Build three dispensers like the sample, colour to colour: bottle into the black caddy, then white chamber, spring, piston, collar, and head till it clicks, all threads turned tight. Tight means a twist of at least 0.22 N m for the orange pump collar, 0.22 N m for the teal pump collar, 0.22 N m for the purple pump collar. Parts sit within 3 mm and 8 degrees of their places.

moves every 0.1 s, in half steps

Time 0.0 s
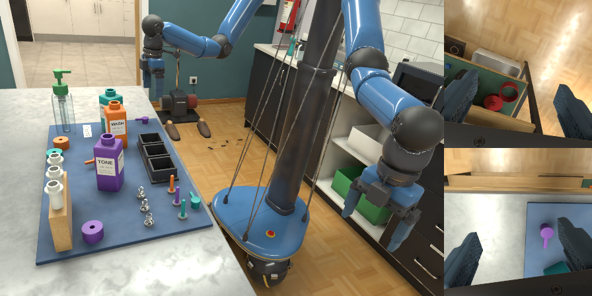C529 R444603528500600500557500418094e504564577 L586603366500600500557500418094e595539445

hold
R500494500 L500494500
R500480500e500482500 L500480500e500482500
R500464500e500464500 L500462500e500464500
R501452501e500456500 L501450501e500456500
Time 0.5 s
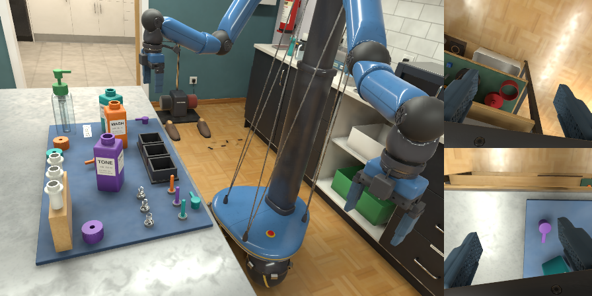C529 R444597528500600500557500418094e504560577 L585597365500600500557500418094e595535445

R501448501e499456499 L501448501e500458500
R501452501e499458499 L501454501e500460500
R500460500e500460500 L500460500e500460500
R500472500e503462503 L500472500e500460500
Re503476503 L500486500e500472500
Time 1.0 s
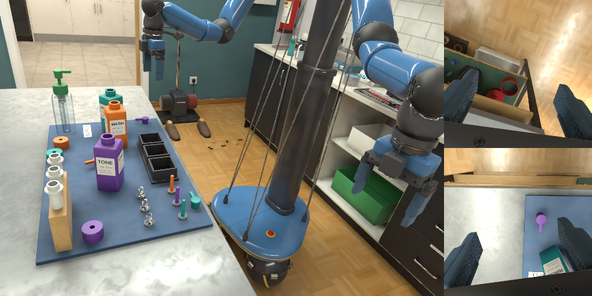C529 R444586528500600500557500418094e504549577 L586586366500600500557500418094e595524445

hold
hold
hold
hold
R499482499494500508500
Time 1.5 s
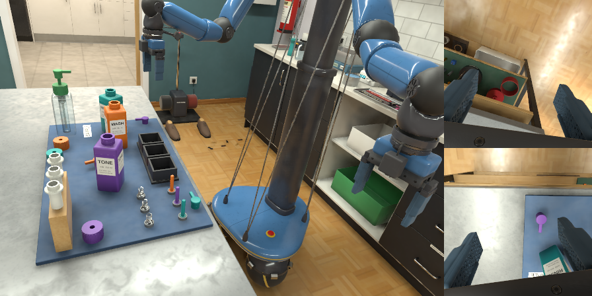C529 R444587528500600500557500418094e504548577 L586587366500600500557500418094e595523445

R496468498488500517500
R496464498487500518500
R497468497488500517500
R499478499491500511500
hold
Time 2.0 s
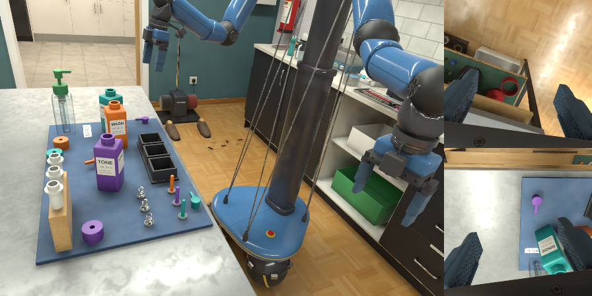C529 R444579527486598489557500418094e509551580 L586586366500600500557500418094e595523445

hold
hold
hold
hold
B502500500
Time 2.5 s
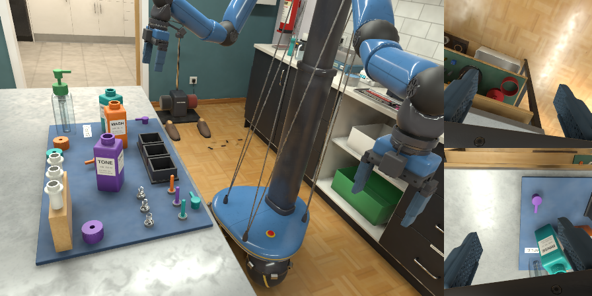C529 R443579527486598490557499418094e509552581 L586586366500600500557500418094e595523445

B506499500
B511499500
B516498500
R494504497 B520498500
B523497500
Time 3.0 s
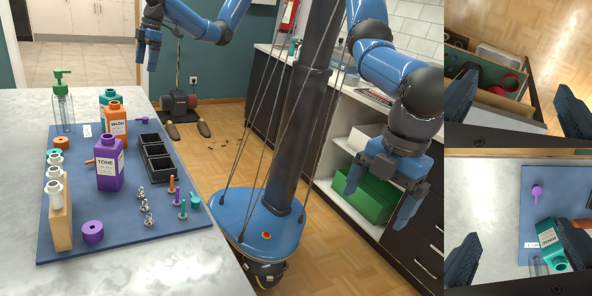C529 R437579523486598490557499418094e503552577 L579586362500600500557500418094e589523442

B526497500
B529497500
B531497500
B532496500
B532496500
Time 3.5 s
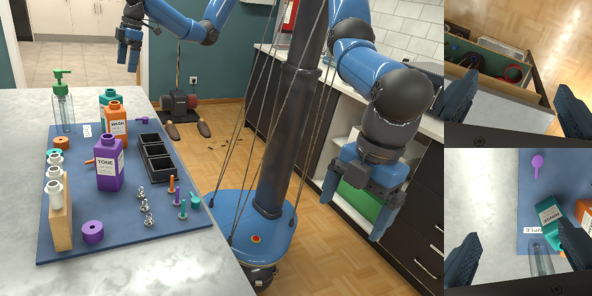C529 R422579515486598490557500418094e489551570 L564586354500600500557500418094e575523434

B532496500
B532496499
B532496499
B530497500
B527497500
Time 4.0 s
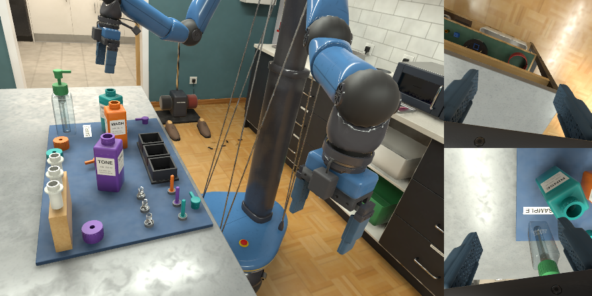C529 R406579507486598490557499418094e473551562 L548586346500600500557500418094e559523426

B524497500
B521498500
B518498500
B514498500
B509499500
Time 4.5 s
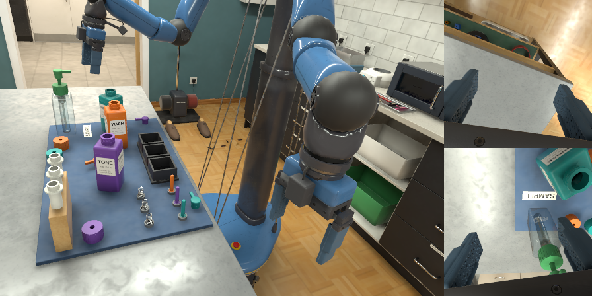C529 R397579503486598490557499418094e463551556 L539587341500600500557500418094e549523421

B504500500
hold
hold
R527500485501500499500
R552506464503498497500
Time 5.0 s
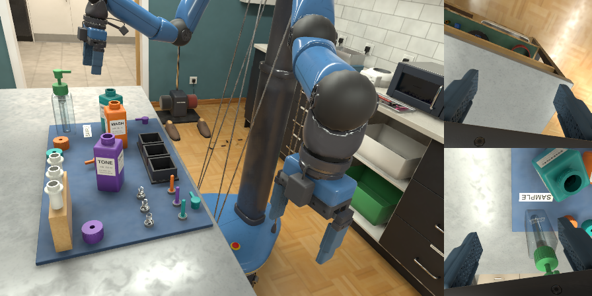C529 R401579500487599490557500418094e463552555 L539586341500600500557500418094e549523420

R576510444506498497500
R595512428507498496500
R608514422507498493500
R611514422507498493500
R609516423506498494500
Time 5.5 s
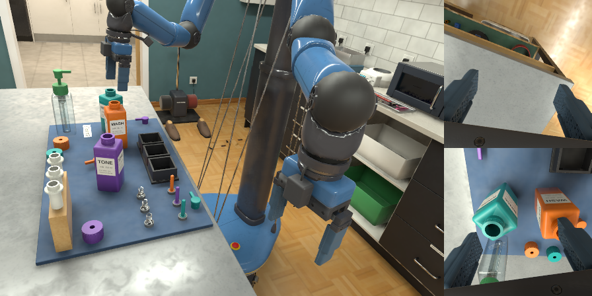C529 R428583480491600497559503419094e472552547 L539587341500600500557500418094e548523420

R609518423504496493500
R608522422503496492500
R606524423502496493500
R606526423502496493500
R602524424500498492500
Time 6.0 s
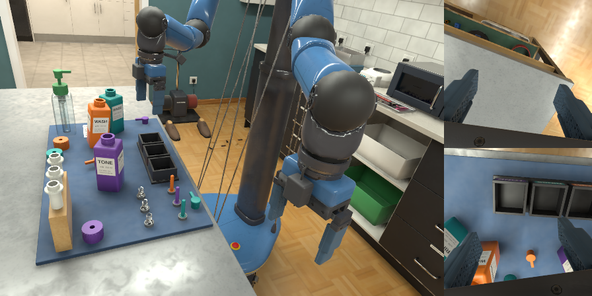C529 R457590459497600500561502421094e481547536 L539586341500600500557500418094e548523420

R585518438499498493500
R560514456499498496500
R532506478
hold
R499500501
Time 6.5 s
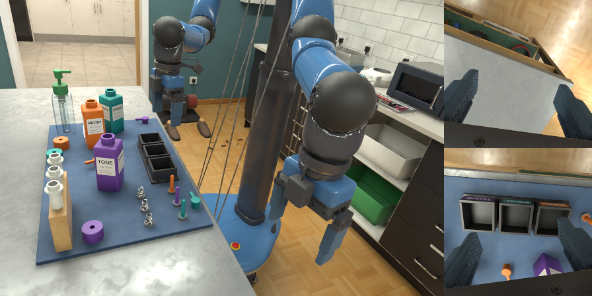C529 R469592451500600500562500422094e485543529 L539587341500600500557500418094e549523420

hold
hold
hold
R483494514499496501488
R460490533498492504500
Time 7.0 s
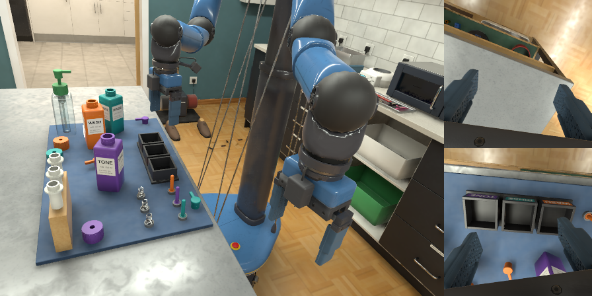C529 R466592453499600499564500423094e484544530 L539587341500600500557500418094e548523420

R434486552496486507500
R415482568493482510500
R406480576491482511500
R406480576493482513500
R406482576494482511500
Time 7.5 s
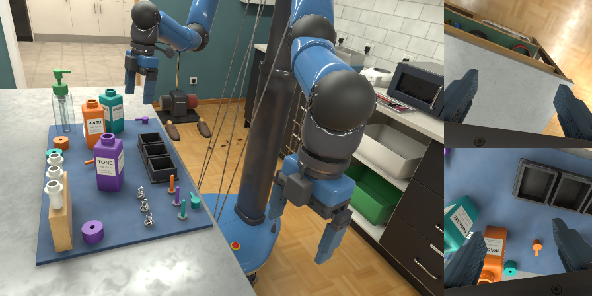C529 R442587472490599491575502434082e480552545 L539586341500600500557500418094e548523420

R408484574493482510500
R409490573490482510500
R412498570489482508500
R430506557490486504500
R451508539490490501500
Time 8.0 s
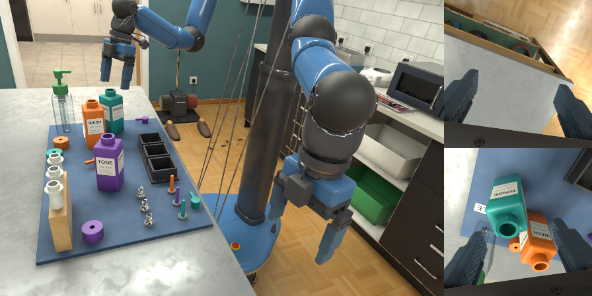C529 R420586490487597480585500447082e476557558 L539586341500600500557500418094e549523420

R476504518
hold
R501500499
hold
hold
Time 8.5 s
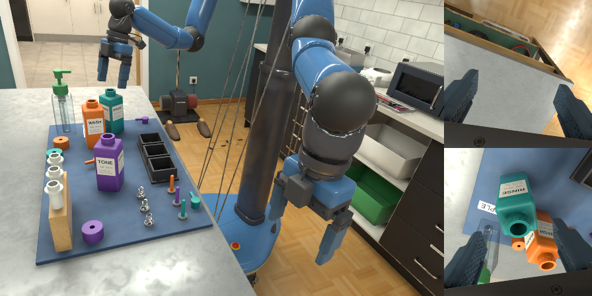C529 R418586491487597478585500448082e476557560 L539587341500600500557500418094e548523420

hold
hold
hold
R500510500500498500500
R500524497
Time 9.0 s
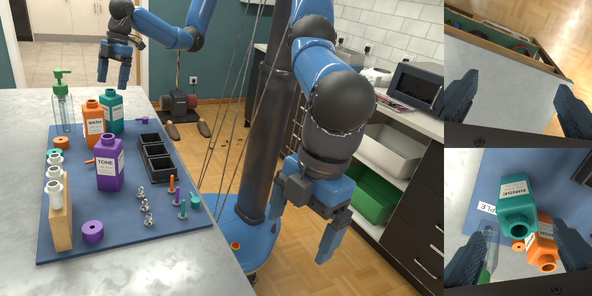C529 R418588491487597478586500448082e476557560 L539586341500600500557500418094e548523420

R499540496500498500500
R497550494
R496544496
R497532497500500500468
R499518499
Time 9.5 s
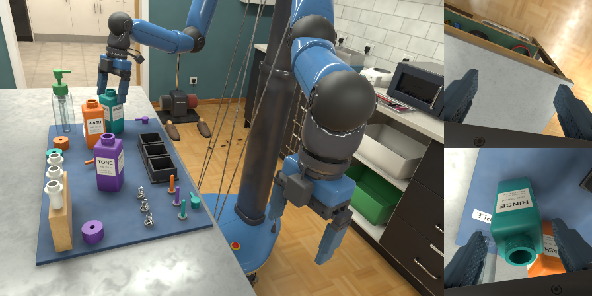C529 R417599490488597478586499449081e477558561 L539586341500600500557500418094e548523420

R501510499
hold
hold
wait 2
R499500501500500500494
hold
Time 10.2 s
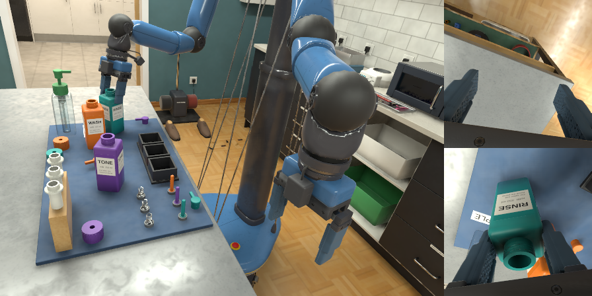C529 R418600489487597478586500449055e477558561 L539586341500600500557500418094e548523420

hold
R503476500500494500500
R509452495500488500500
R527438474499474501500
R552434450500462500500
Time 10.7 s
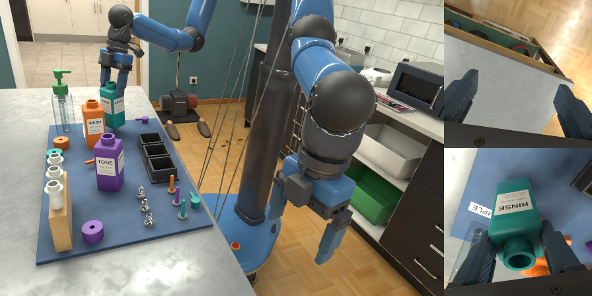C529 R419593488489597477589500455055e476557560 L539586341500600500557500418094e548523420

R574442432500456500500
R585456421500456500500
R591466418500454500500
R591470418500454500500
R591478418499456499500
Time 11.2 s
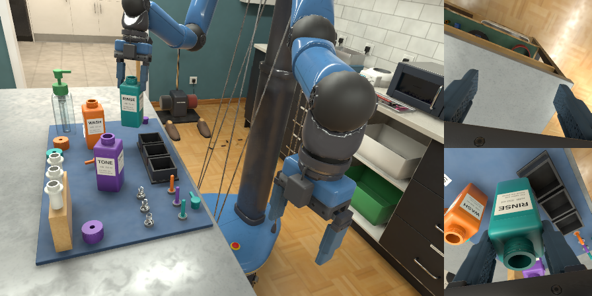C529 R443579466499597475600500500055e477553547 L539587341500600500557500418094e548523420

R591488421499456499500
R582510430500456500500
R566532442500460500500
R540548467499472499500
R514550489499482499500
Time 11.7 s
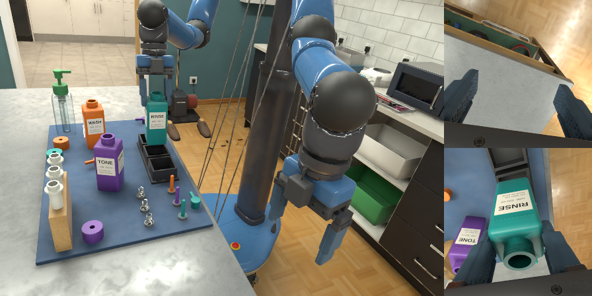C529 R462584449509597477593500536055e481548537 L539587341500600500557500418094e548523420

R501542501
R497526503
R499512501
hold
R501500501
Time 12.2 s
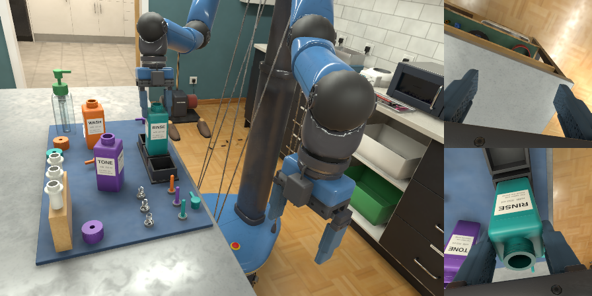C529 R463591449510597477592500539055e481549538 L539586341500600500557500418094e548523420

hold
hold
hold
hold
hold
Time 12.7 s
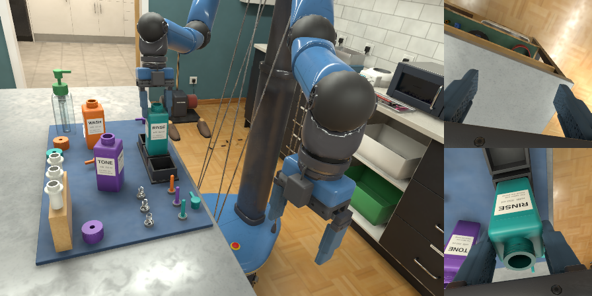C529 R463591449510597476592500539055e481549538 L539586341500600500557500418094e548523420

R500506500
R500516500
R500522500
R501524501
R501522501
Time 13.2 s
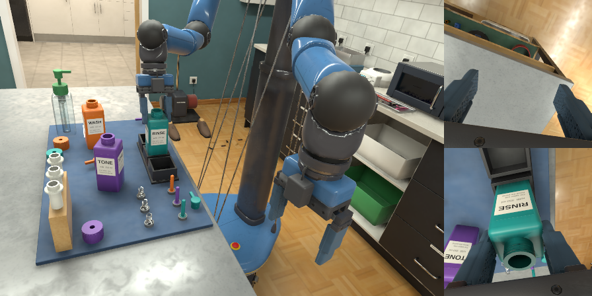C529 R463595449510597477592500539055e481549538 L539587341500600500557500418094e549523420

R501516501500500500513
hold
hold
R500500500
hold
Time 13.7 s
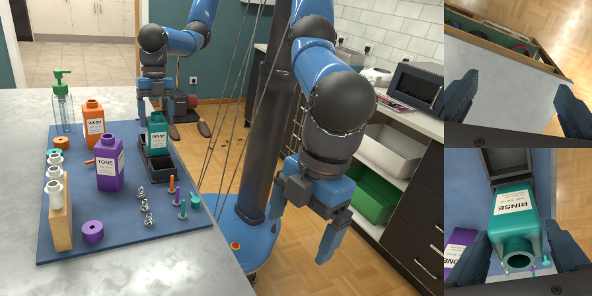C529 R463598449510597476592500539068e482549539 L539587341500600500557500418094e548523420

hold
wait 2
R501474501501498499500
R497448503501498499514
R480434511504496496500
R457436522506494494500
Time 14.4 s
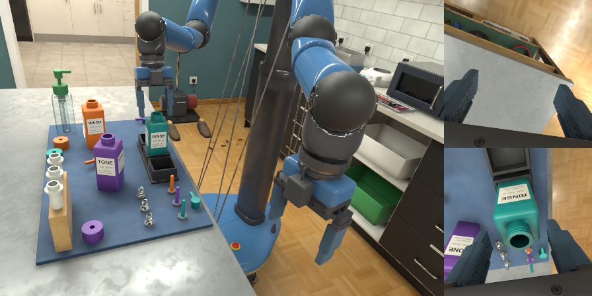C529 R461588450512597478591498541068e480548537 L539587341500600500557500418094e548523420

R422454528504494496500
R393476533504496502500
R380494534504496504500
R376504533504496507500
R378514534503498509500
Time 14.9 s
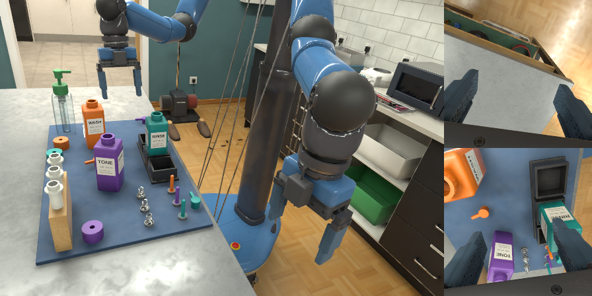C529 R433583459512598483589497545082e467543535 L539586341500600500557500418094e548523420

R386516534501498507500
R410516528503498506500
R437516521503498503500
R469510511
hold
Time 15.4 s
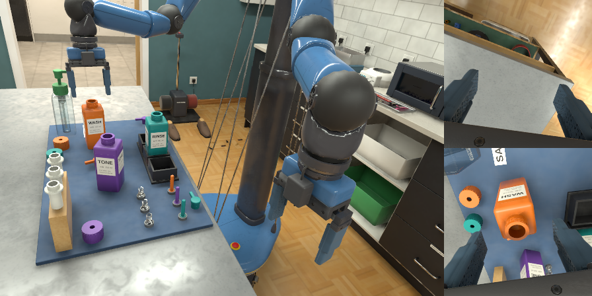C529 R412587465509598485589499546082e457538536 L539586341500600500557500418094e548523420

R501498499
hold
hold
hold
hold
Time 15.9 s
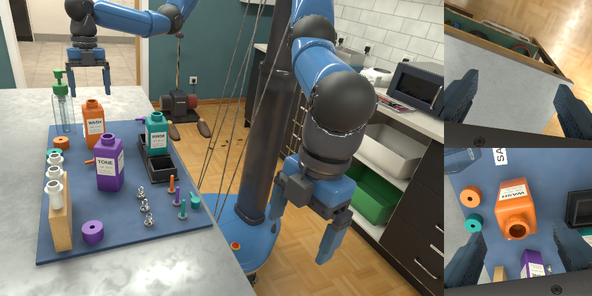C529 R412587465509598485589500546082e457538536 L539587341500600500557500418094e549523420

R499512499
R500524497
R502540496
R503548494
R503544497
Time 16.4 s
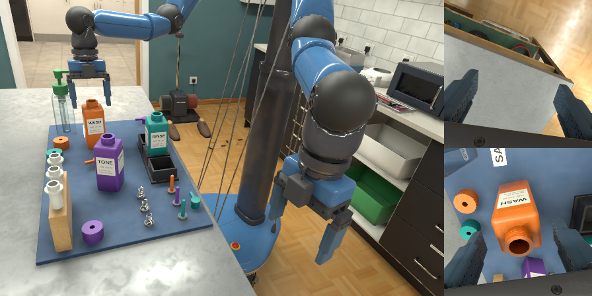C529 R412596464509598485589499546082e457538535 L539586341500600500557500418094e548523420

R501532499501500501468
R500520500
R500508500
R500504500
hold
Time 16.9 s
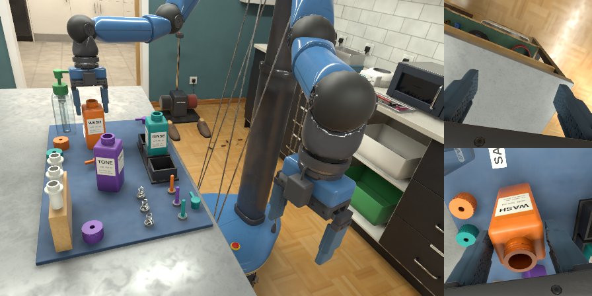C529 R412600464508599485589500546065e457538535 L539586341500600500557500418094e548523420

hold
R501498501
hold
R500498500500500500493
R500498500499500501504
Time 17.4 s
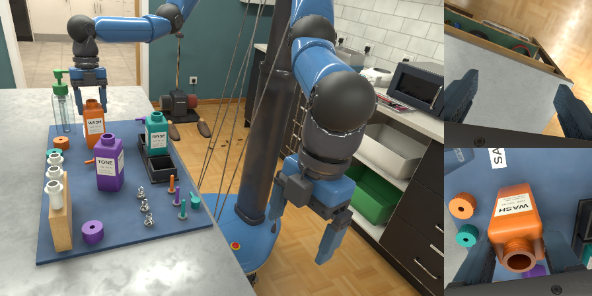C529 R412600463508599485589500546055e457538535 L539586341500600500557500418094e548523420

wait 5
R499498501
hold
hold
hold
R501474499496502498500
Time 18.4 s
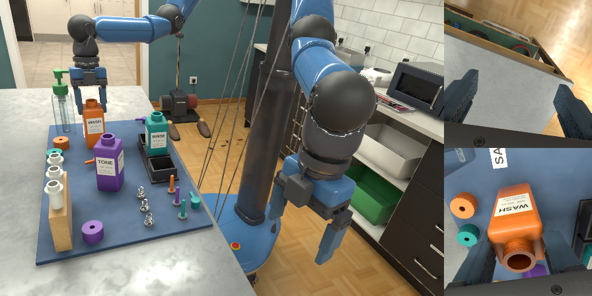C529 R412599464508598485589500546055e457538535 L539586341500600500557500418094e548523420

R509448495493502498500
R530428479486500497500
R556418463477500497500
R576418452475500497500
R589426445475500497500
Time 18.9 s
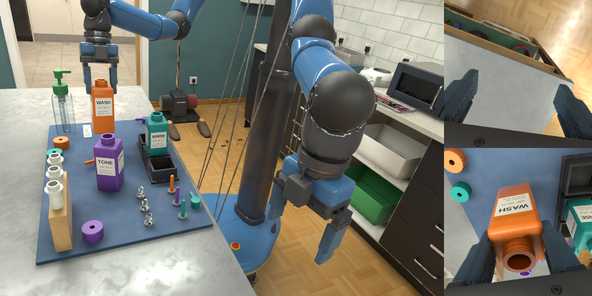C529 R425579455510594467589507545055e463543538 L539586341500600500557500418094e548523420

R592434440476502498500
R593440438479502498500
R596454436484502498500
R600474434492504500500
R600504440503504500500
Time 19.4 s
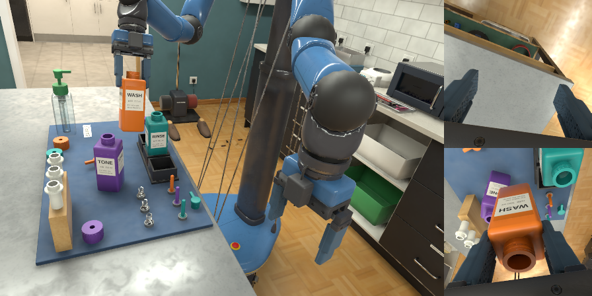C529 R452568437509589454590512541055e474545534 L539586341500600500557500418094e548523420

R599534450518504499500
R586564468534504501500
R568584487541504502500
R540578501534504501500
R513560505523502500500
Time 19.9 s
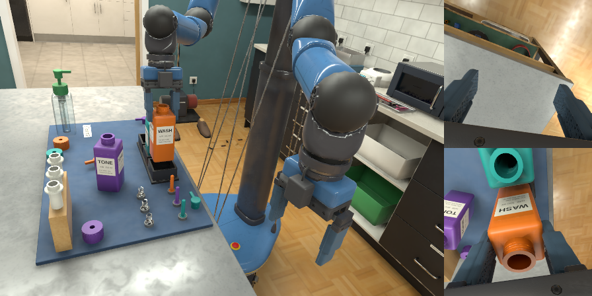C529 R469586432507598482592501539055e482536521 L539587341500600500557500418094e549523420

R501542504
R500526503
R500510503
hold
R500500503501500501500
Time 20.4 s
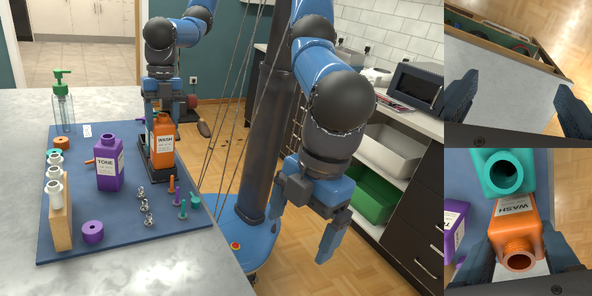C529 R469591432507598484592500539055e482535520 L539586341500600500557500418094e548523420

hold
hold
hold
hold
R499508501
R499516501
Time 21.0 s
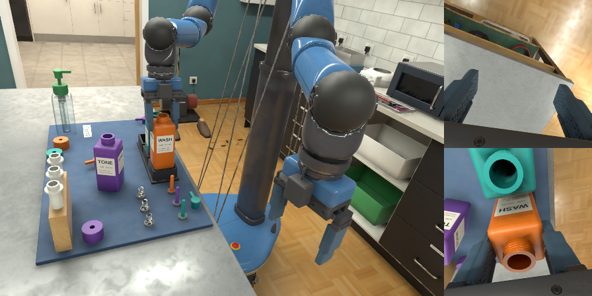C529 R469591432507598484592500539055e482535520 L539586341500600500557500418094e548523420

R500524503
R500526503
R500522503
R499516501501500501513
hold
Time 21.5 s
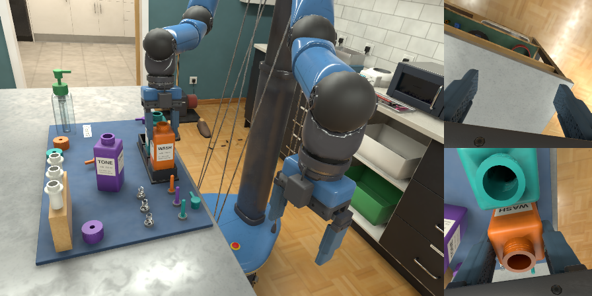C529 R470597432507598484592500539055e482535520 L539587341500600500557500418094e548523420

hold
hold
hold
hold
hold
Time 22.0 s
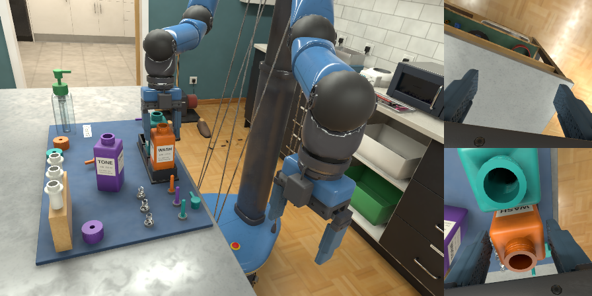C529 R469598432506599484592500539068e482535519 L539586341500600500557500418094e548523420

R501500501
hold
hold
hold
R500476500
R499452499500502497514
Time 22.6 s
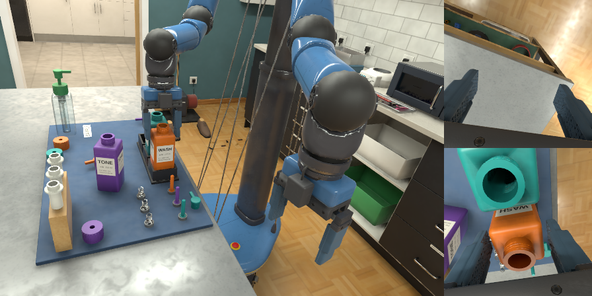C529 R469596432506599484592500539068e482535520 L539587341500600500557500418094e548523420

R489432494497510491500
R473424487493518487500
R444430471487526490500
R416444456482532495500
R401458448477536500500
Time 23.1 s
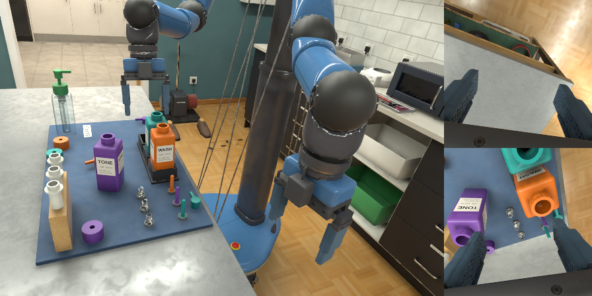C529 R458578426510596474598496521082e476530517 L539586341500600500557500418094e549523420

R399468450476536504500
R417478460480528505500
R443486472487520504500
R472492485491510503500
R493496496
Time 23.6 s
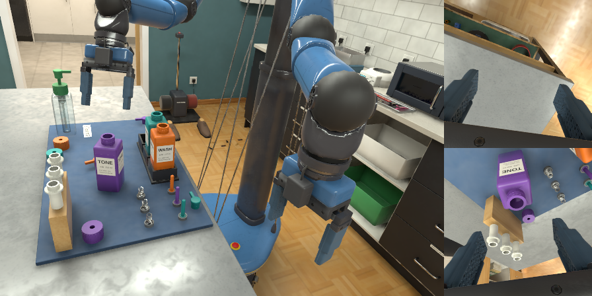C529 R439573416500591458600500499082e469525515 L539587341500600500557500418094e548523420

hold
hold
L500500500
R500510500e500508497 L500510500e500510500
R500526500e500526497 L500526500e500528500
